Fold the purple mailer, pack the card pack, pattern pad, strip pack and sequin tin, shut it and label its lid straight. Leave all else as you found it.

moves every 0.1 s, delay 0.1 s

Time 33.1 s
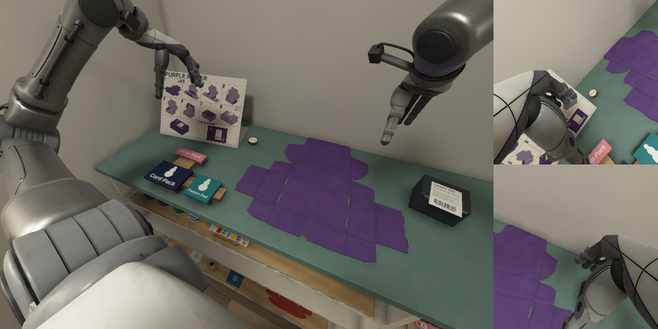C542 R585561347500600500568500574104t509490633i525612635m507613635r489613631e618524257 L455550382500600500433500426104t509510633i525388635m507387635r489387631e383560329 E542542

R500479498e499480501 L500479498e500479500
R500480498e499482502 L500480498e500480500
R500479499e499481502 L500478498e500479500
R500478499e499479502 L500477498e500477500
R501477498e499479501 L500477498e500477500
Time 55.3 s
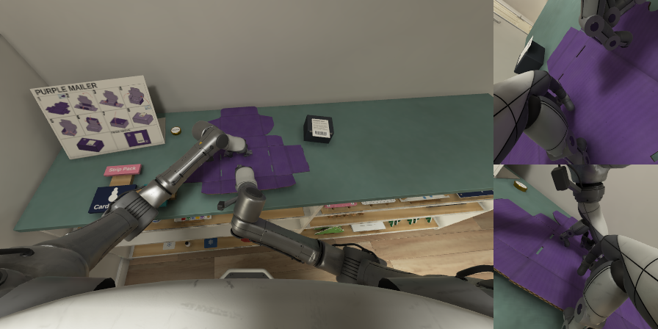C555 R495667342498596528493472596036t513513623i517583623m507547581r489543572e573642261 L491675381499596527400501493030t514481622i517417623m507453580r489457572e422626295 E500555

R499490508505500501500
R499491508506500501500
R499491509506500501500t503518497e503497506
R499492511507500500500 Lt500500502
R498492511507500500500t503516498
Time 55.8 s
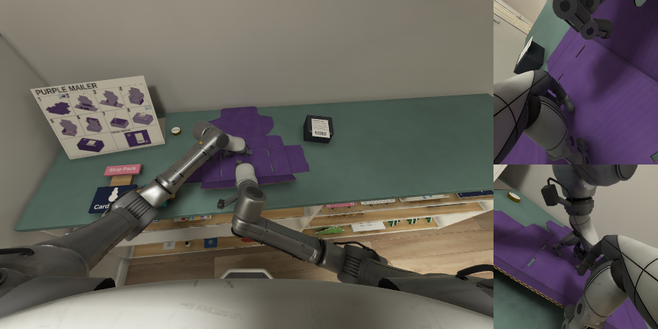C555 R495662345497593535493464593033t514516621i517583623m507547581r489543572e574642263 L491675381499596527400501494030t514481623i516418623m507453580r489457572e422626295 E500555

R498494511507500501500t503514499
R498495512506500501500
R499496513505501501500t501508501 Li500499500
R499498514t501504502
R499503518500500500500t500501502
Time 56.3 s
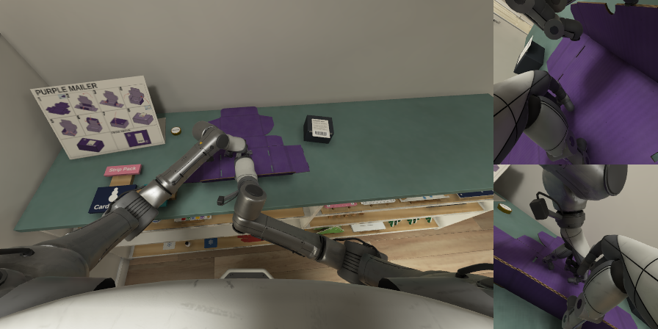C555 R495657350496590544493456590021t516527619i517583623m507547581r489543572e575641265 L491675381499596527400501494030t514481622i516417623m507453580r489457572e422626295 E500555

R501510522497500499500t500499502
R511514521497499499500t499495503e509494512
R522515517498497499500t498489505e524493508
R527509514498493500500t498490503e534490507
R527501511497489500500t499495502e539485510
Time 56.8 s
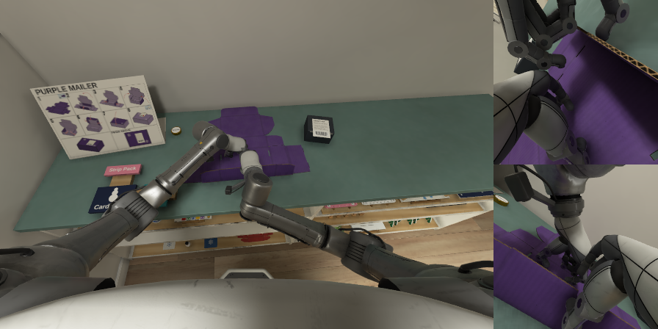C555 R500661358495592539489461591026t515522622i517583623m507547581r489543572e579638270 L491675381500596527400501494030t515481622i516417623m507453580r489457572e423626294 E500555

R524499511496486499500
R522499512494485498500t500501500 Li500500501
R520499514493485497500
R519500515492486497500t501504499
R518503515490487496500t501505499 Li500500501
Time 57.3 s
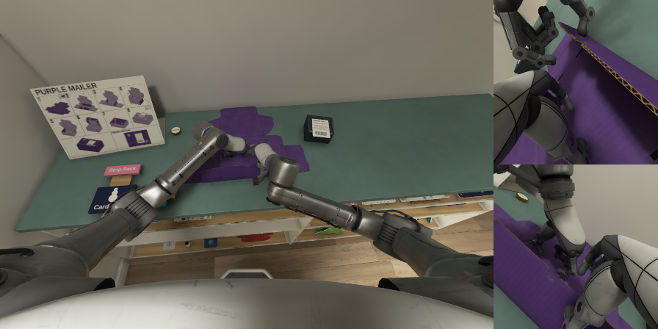C555 R511661364490596527464471589033t514516623i517583623m507547581r489543572e598627278 L491675381500596527400502493030t515481622i516417623m507453580r489457572e422626294 E500555

R516507516489489495500t501505499
R511512519488492494500
R506514518488494493500t501504500
R504501500493497495500
R505487482e512491500
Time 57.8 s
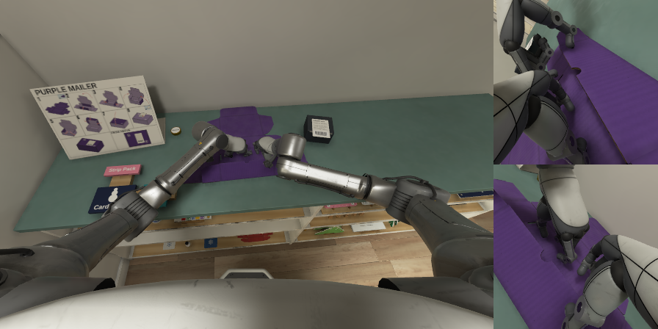C555 R517666370497600505449494586030t514518621i517583623m507547581r489543572e605611295 L491675381500596527400502493030t515481622i516417624m507453580r489457572e422626294 E500555

R504479477
R504475480499499500500 Li500501500
R509473484498498499500
R516474485497496498500
R526489480495494497500t500499500
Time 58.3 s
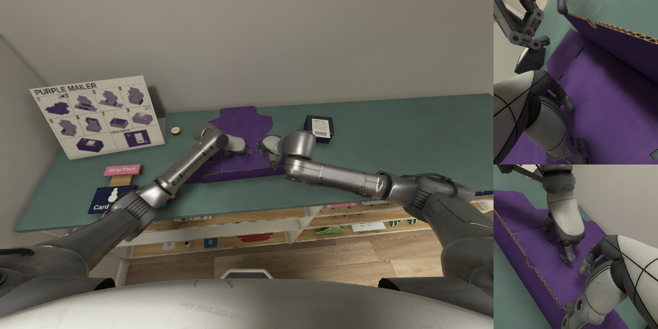C556 R521653359498600504447496585027t515522622i517583623m507547581r489543572e612606294 L491675380500596527400502493030t514481622i516418624m507453580r489457572e422626293 E500555

R535506474493492495500t500498500
R539514471492491495500t500497500 Li500500499
R537513473493491495500
R523508483
R507503494498498499500 Li500500501
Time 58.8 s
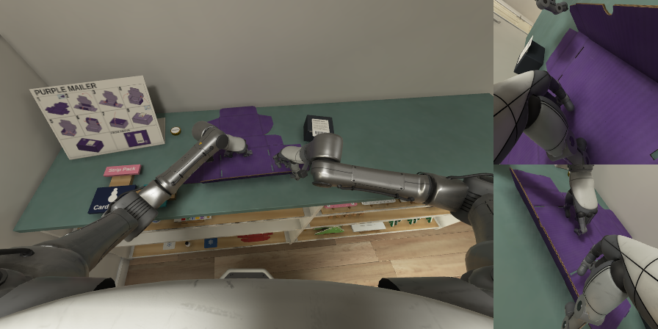C556 R539657346506600493436509576030t515519622i517583623m507547581r489543572e627594287 L491675380499596527400501493030t514481622i516418623m507453580r489457572e422626294 E500555

hold
hold
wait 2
R499500499 Lt500500503
R498500499 Li500499500
hold
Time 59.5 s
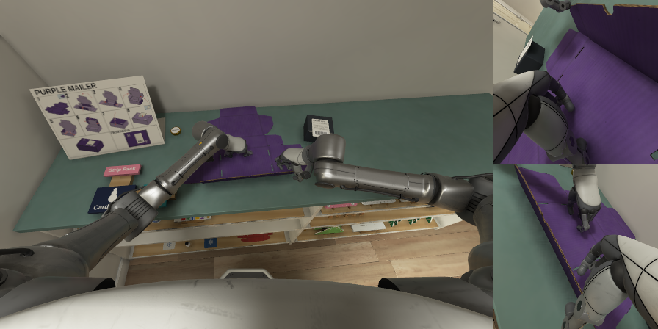C556 R540657345506599492435510575030t514519622i517583623m507547581r489543572e629593286 L491675380500596527400501494030t514482622i516418623m507453580r489457572e422626294 E500555

hold
hold
R500511507e496501505
R501523515500499500500
R501526518500498500500
R501524517500497500500
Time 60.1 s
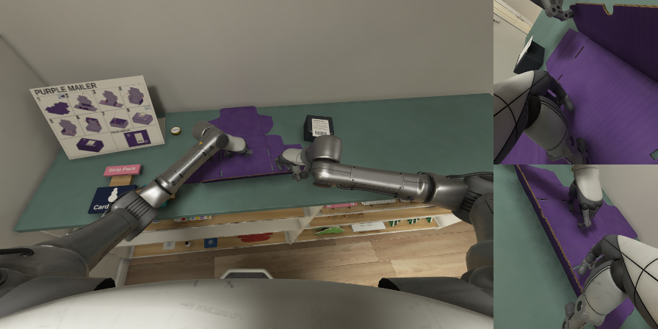C556 R540662348506599492435510575030t514519622i517583623m507547581r489543572e627594287 L491675380499596527400501494030t514481622i516417623m507453580r489457572e422626294 E500555

R500514516501492500500 Li500500501
R498503516501487501500
R496496516501484501500
R495494516502483502500
R493493516502483502500
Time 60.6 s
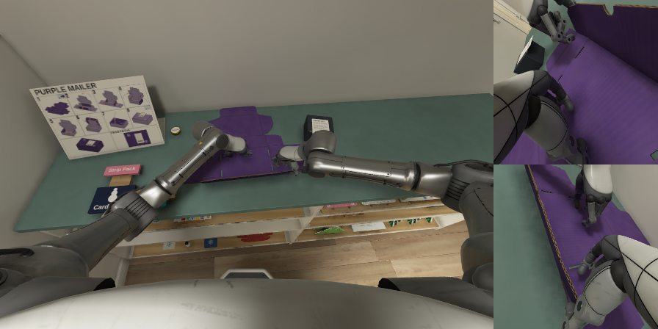C556 R540668357507600494422509562030t514518622i517583623m507547581r489543572e623591295 L491675380499596527400501493030t514481622i516418624m507453580r489457572e422626294 E500555

R491494516502483502500
R488495514502483503500 Li500499500
R486496510503483503500t500501500
R485496508505483503500
R484498506505483502500
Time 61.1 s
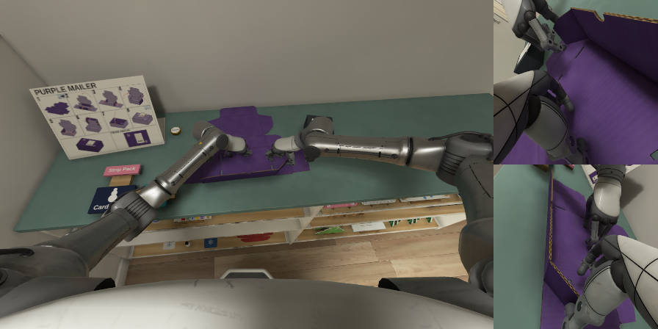C556 R535666365503600500406503533031t514518622i517583623m507547581r489543572e618581306 L491675380499596527400501493030t514481622i516418623m507453580r489457572e422626293 E500555

R483499503504483502500
R482499501505484502500
R478499498506486503500e487501509
R475500496506489503500
R472502493507494503500
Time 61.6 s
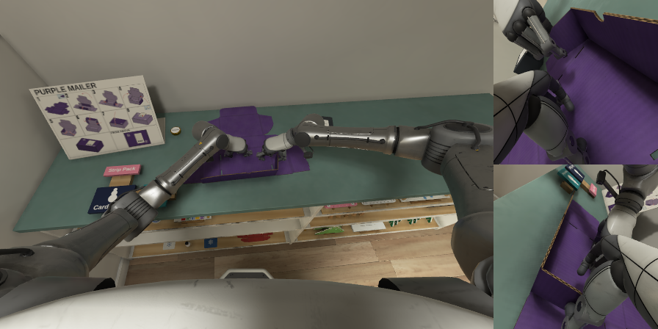C556 R525665367497599511400496503030t514518622i517583623m507547581r489543572e612580312 L491675380499596527400501493030t514481622i516417623m507453580r489457572e422626293 E500555

R470505487507498503500t500502500 Lt500500502
R472507482505500502500
R476508478502502501500
R483509478501502501500
R490509481
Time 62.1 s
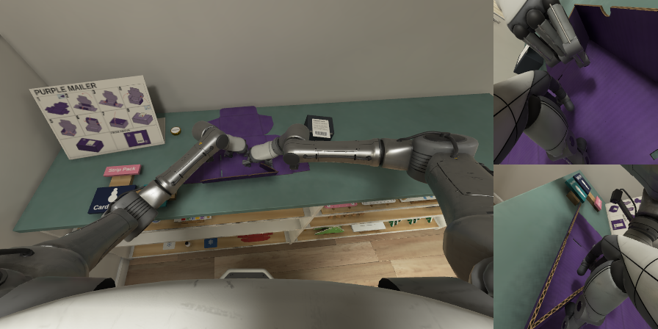C556 R510668360493598520400493498030t515519622i517583623m507547581r489543572e608588310 L491675380499596527400501494030t514481622i516417623m507453580r489457572e422626293 E500555

R496506489 Li499499501
R500501498
R505495511 Lt500501503
R511490521500499500500
R518487522498498499500t500499500
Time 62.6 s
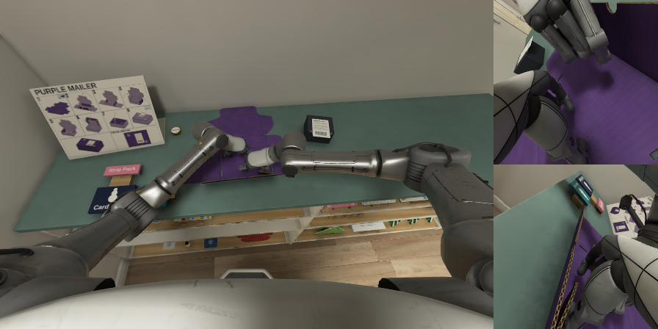C556 R508670358492598521400492499029t515520622i517583623m507547581r489543572e608592308 L491675380500596527400502494030t514481622i516417623m507453580r489457572e422626293 E500555

R522485518497498499500
R522479510496499498500
R520471502496499498500
R516464495496499498500
R511463491497499498500
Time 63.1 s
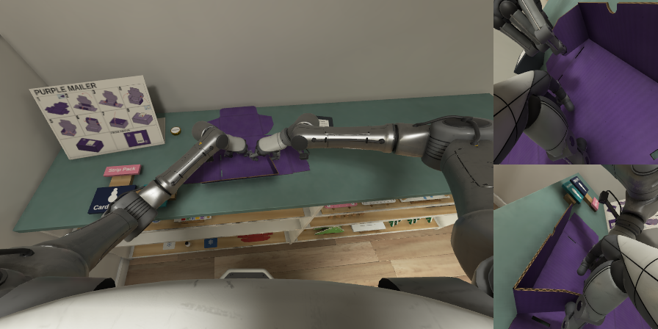C556 R521657365494599515400494496029t515519622i517583623m507547581r489543572e614573312 L491675380500596527400501494030t514481622i516418624m507453580r489457572e422626293 E500555

R506476494
hold
hold
hold
hold
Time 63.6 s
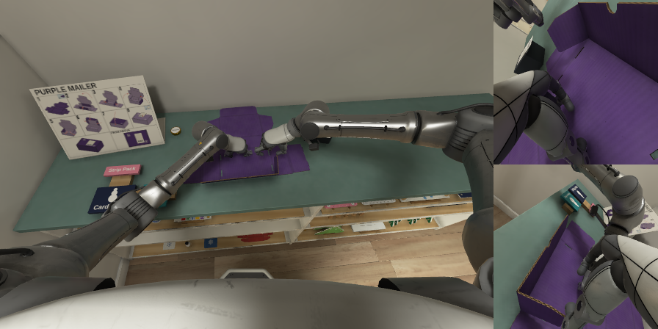C556 R523649362495599513400495496029t515519622i517583623m507547581r489543572e617569312 L491675380500596527400501494030t514481622i516418624m507453580r489457572e422626293 E500555

R499499499
hold
Re500513496 Lt500501502
Re500531489
R499501499e499540485
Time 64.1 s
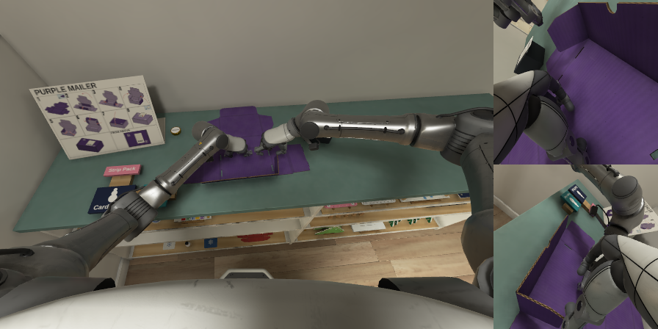C556 R523649362495599513400496495029t515519622i517583623m507547581r489543572e617571311 L491675380500596527400501494030t514481622i516417624m507453580r489457572e422626293 E500555

Re496542484
Re492541485
Re489541484
Re485541484
Re482539485
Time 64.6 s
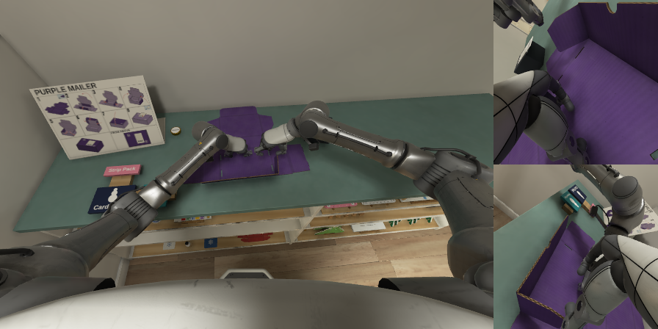C556 R523649362495599513400495495029t515519622i517583623m507547581r489543572e615593302 L491675380500596527400502494030t514481622i516418624m507453580r489457572e422626293 E500555

R500500500e486526490
Re493510497
Li500498500
hold
hold
R507501521498505501500
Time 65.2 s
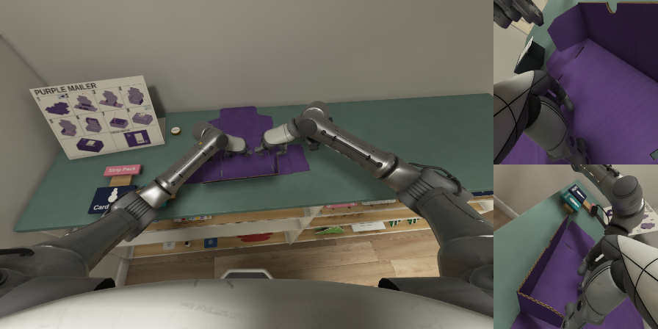C556 R523649362495599513400495496029t515519622i517583623m507547581r489543572e610605297 L491675380500596527400502494030t514481622i516417623m507453580r489457572e422626293 E500555

R515502542496509503500
R517501549496510504500
R518501549497511503500 Lt500501503
R518501549497511503500 Li499499501
R517502549497511503500
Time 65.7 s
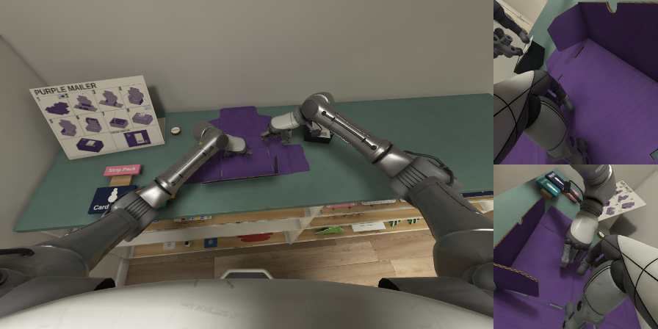C556 R531650382492599508401491511029t515519622i517583623m507547581r489543572e605601304 L491675380500596527400501493030t515481622i516417623m507453580r489457572e422626293 E500555

R518505549497511503500
R517511545498511503500
R511523532499508502500
R506535518
R502540507
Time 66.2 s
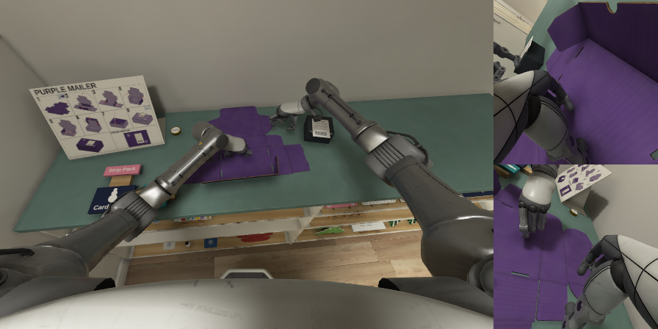C556 R540656405486599503405486529029t515519622i517583623m507547581r489543572e590596316 L491675380500596527400501493030t514481622i516417623m507453580r489457572e422626293 E500555

R500540502
R498531499
R497519498
R495509498
R493503498
